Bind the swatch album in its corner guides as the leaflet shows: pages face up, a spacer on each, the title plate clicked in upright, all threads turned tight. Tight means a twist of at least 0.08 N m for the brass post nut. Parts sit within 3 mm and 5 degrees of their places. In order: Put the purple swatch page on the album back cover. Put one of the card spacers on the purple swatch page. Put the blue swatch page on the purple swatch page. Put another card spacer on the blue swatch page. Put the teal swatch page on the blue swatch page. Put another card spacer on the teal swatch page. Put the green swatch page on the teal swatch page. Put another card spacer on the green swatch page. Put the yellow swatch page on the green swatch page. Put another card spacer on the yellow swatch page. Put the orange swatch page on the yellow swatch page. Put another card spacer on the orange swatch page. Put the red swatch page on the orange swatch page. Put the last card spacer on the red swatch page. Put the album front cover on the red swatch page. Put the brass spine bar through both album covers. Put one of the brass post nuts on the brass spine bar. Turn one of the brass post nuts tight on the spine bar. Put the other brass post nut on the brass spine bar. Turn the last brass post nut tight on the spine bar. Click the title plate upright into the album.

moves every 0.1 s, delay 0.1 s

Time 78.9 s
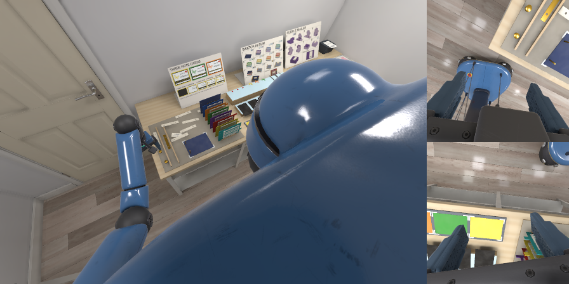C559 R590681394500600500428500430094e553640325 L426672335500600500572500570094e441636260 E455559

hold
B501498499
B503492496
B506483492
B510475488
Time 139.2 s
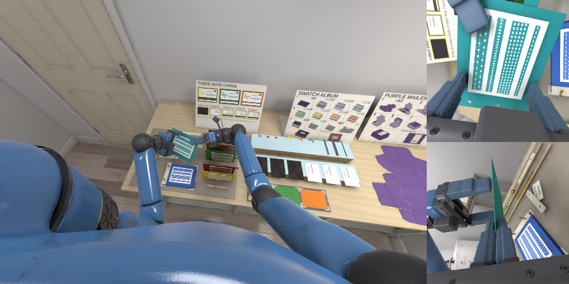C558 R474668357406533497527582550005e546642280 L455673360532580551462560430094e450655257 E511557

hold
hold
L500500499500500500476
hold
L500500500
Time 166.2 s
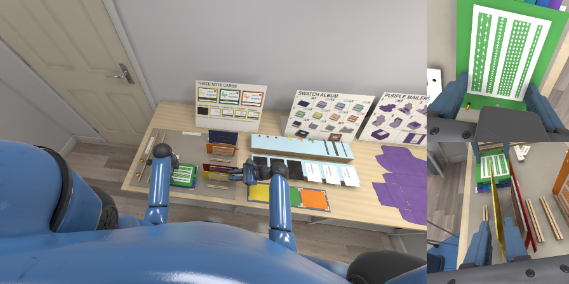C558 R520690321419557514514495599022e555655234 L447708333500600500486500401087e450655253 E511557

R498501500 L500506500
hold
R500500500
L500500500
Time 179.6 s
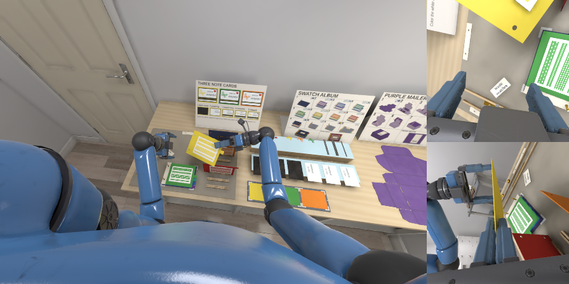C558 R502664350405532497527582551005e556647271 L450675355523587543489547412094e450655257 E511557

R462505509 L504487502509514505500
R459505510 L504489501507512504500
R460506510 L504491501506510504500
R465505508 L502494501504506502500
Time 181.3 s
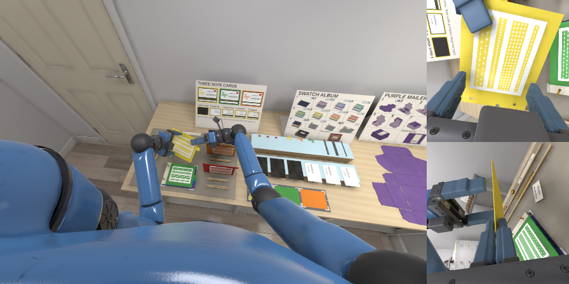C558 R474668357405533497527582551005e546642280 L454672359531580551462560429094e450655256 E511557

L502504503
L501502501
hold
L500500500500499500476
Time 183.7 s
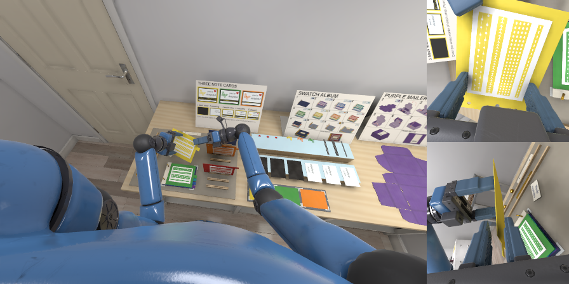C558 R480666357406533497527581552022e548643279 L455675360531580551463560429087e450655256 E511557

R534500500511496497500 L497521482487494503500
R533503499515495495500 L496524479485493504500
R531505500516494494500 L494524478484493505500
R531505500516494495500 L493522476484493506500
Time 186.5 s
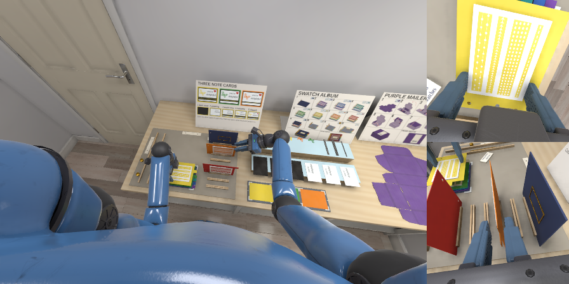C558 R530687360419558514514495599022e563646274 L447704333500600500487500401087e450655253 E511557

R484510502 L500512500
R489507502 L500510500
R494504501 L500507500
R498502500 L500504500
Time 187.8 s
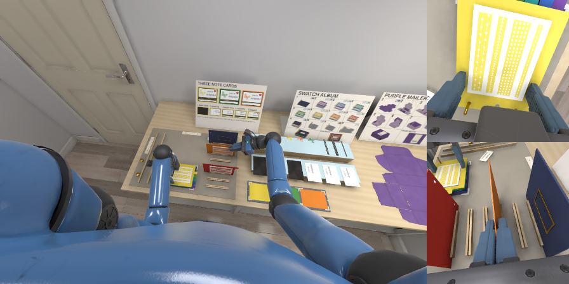C558 R524691361419558513513496599005e561645275 L447710333500600500487500401094e450655253 E511557

hold
hold
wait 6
R500496501 L500494500
R500491500 L501488501
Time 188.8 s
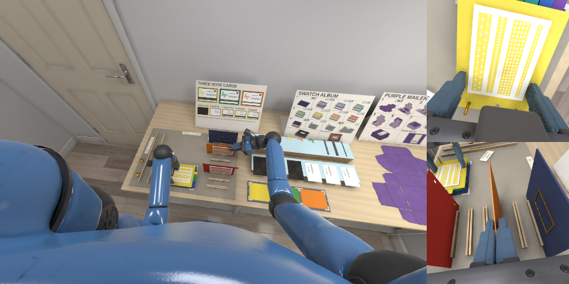C558 R524691361419558513513496599005e561645275 L447709333500600500487500401094e450655253 E511557

R500483500 L503484510
R500475500 L505484520500500500460
R500467500501501501500 L508490534500500500460
R500462501 L511496545500500500460
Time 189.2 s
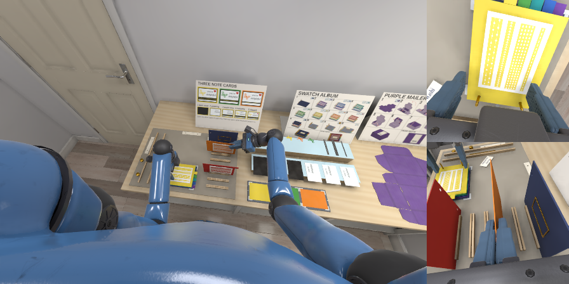C557 R524682361420558515514495599005e561646274 L449703339500600500487500401094e450655263 E511557

R500459501 L513499550
R500458501 L513499551500500500460
R500461501 L513499551500500500462
R500466500 L513499551
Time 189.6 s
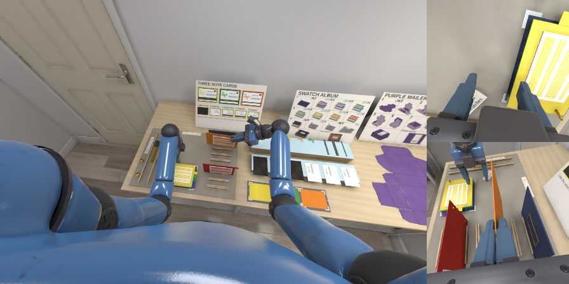C558 R524664362420557515515495599005e561645275 L454703361499600499487499401054e451651285 E511557

R500478500 L513499551501501499500
R500490500 L513499550
R500496500 L512499546
L510499539
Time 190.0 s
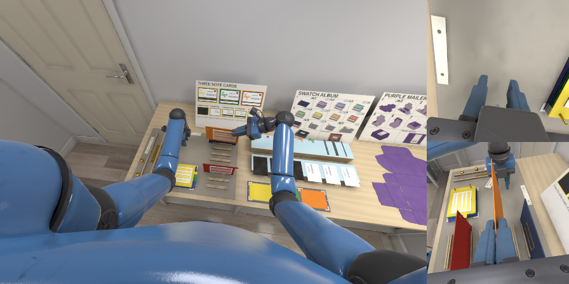C558 R524656362419557515514495599005e561644277 L460703381500600499486499401032e454643302 E511557

L506499525
L503499512
L501500503
R499499499
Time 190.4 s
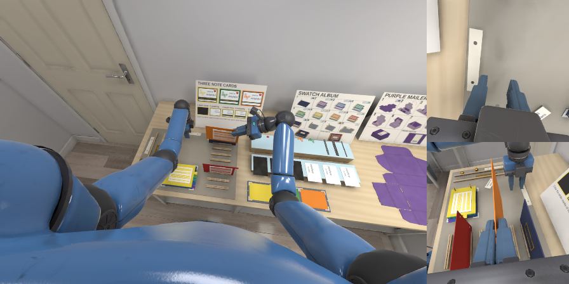C558 R524656362419557515514495599005e561644277 L463702393500600499486499401032e455634314 E511557

L500500500
hold
hold
R500499500 L500499500
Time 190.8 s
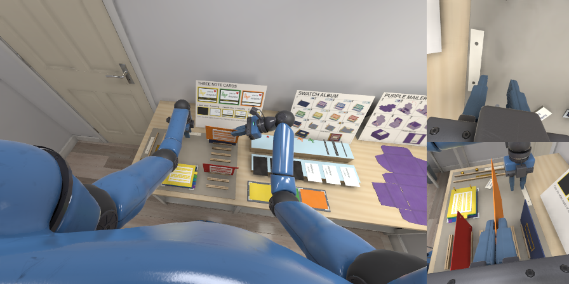C558 R524656362419557515514495599005e561644277 L463702394500600500486500401032e456634315 E511557

Re500506501 Le500508499
Re501511503 Le500514498
Re501514504 Le500517499
Re501514505 Le500517499
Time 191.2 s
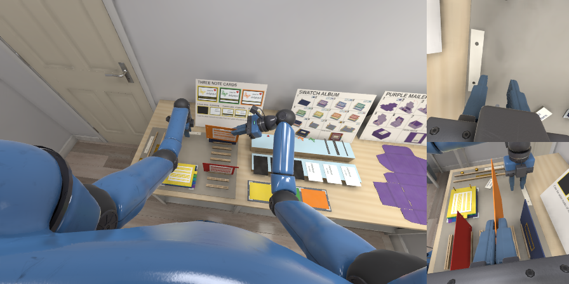C558 R524653362419557515515495599005e561644278 L463700394500600500486500401032e455635314 E511557

Re501514505 Le500517500
Re501513505 Le500515500
Re501510504 Le500512501
R500500499 L500500500
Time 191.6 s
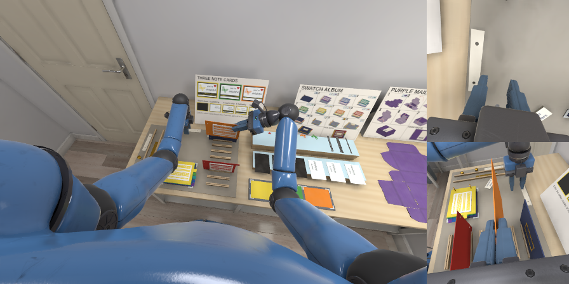C558 R524645362419557515515495599005e562643280 L463691394500600500486500401032e455635314 E511557

Re500504500 Le500504500
hold
L500500499
hold
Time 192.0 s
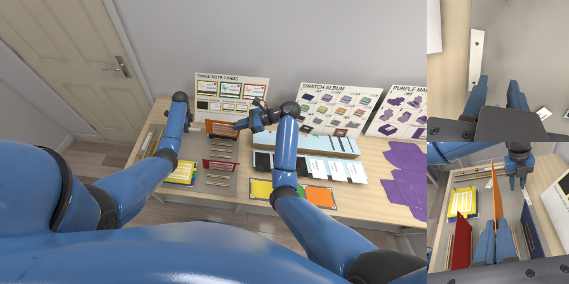C558 R524643362419557515515495599005e562642281 L463690394500600500486500401032e455635314 E511557

hold
R500500500 L502501507
L504503516
L505508523
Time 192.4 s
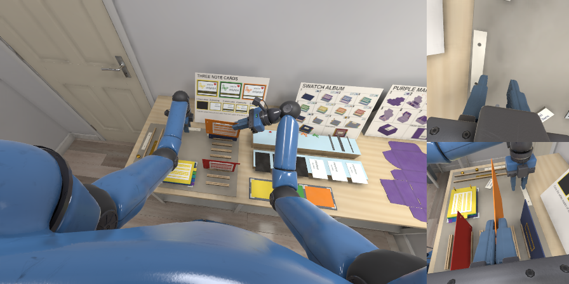C557 R524643362419557515514495599005e562642281 L464690396500600500486500401032e456634315 E511557

L506512524
L504513516
L502512507501499500500
L500508502
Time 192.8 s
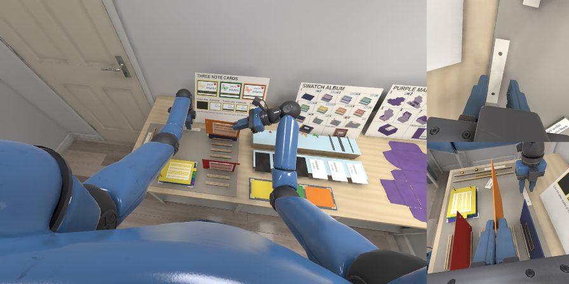C558 R524643362419557515514495599005e562642281 L466696404500600500487500401032e457623326 E511557

L500503500
hold
hold
hold
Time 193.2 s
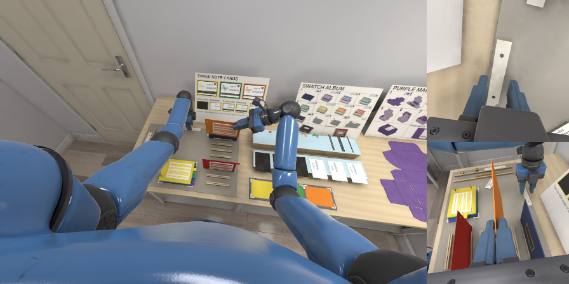C558 R524643362419557515514495599005e562642281 L466697404500600500487500401032e457623326 E511557

L500502500
L500504500
L501507501499499500500
L501509500
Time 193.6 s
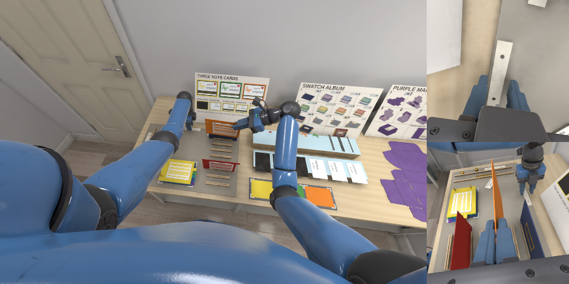C558 R524643362419557515514495599005e562642281 L466699404500600500487500401032e457622327 E511557

L501509500
L500508500
L500504500
L500501500
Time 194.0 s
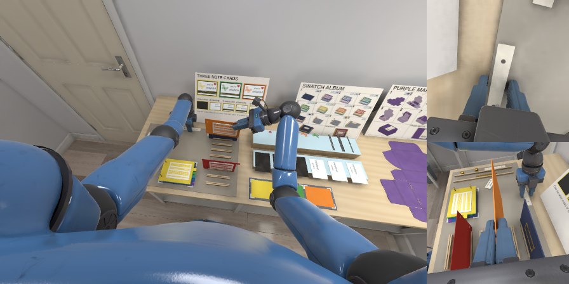C558 R524643362419557515514495599005e562642281 L466703404500600499488499401032e458618329 E511557

L500500500
hold
hold
L500500500500500500468
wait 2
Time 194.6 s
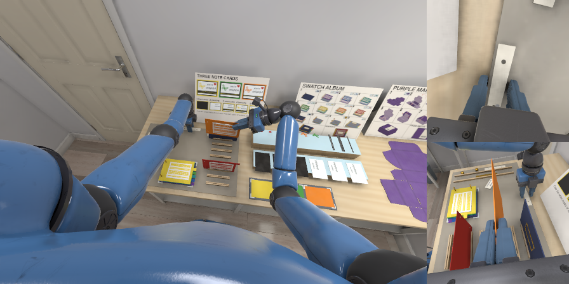C558 R524643362419557515514495599005e562642281 L466703405500600499488499401032e458618330 E511557

hold
hold
hold
hold
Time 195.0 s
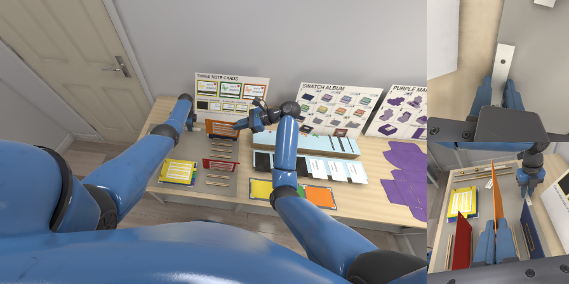C558 R524643362419557515514495599005e562642281 L466703405500600499488499401021e458617330 E511557

hold
L500498499
L500493499
L500484500
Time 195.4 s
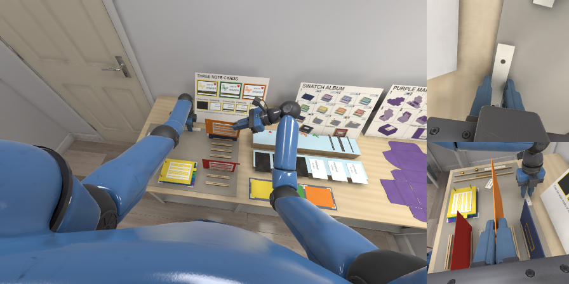C558 R524643362419557515514495599005e562642281 L466702404500600499488499401021e458618329 E511557

L499477499
L497475492
L494478484
L491486478
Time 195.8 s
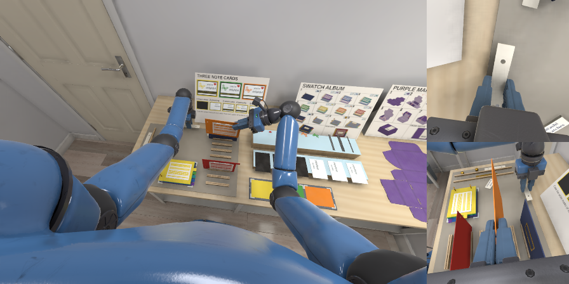C558 R524643362419557515514495599005e562642281 L465691401500600500488500401021e457627322 E511557

L489494476
L492499483
L497500492
hold
